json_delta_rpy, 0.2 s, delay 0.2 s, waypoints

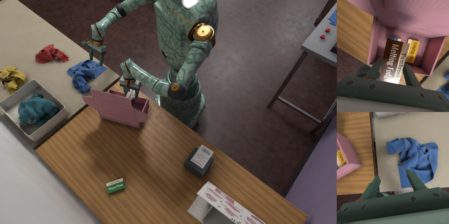R 539 -193 153, 38 17 -91, 41 -91 0, 72. L 463 154 154, 13 9 -99, 66 -75 2, 55. Base. Camera 690 953 1334, -26 -43 -86, -86 52 0

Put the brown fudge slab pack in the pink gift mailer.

{"right": {"position": {"x": -0.3, "y": 0.4, "z": -0.1}, "rotation": {"roll": 0.0, "pitch": 0.0, "yaw": -0.1}}, "left": {"position": {"x": 10.6, "y": 8.1, "z": -0.5}, "rotation": {"roll": 0.7, "pitch": 0.1, "yaw": -0.2}, "grip": 0.32}}
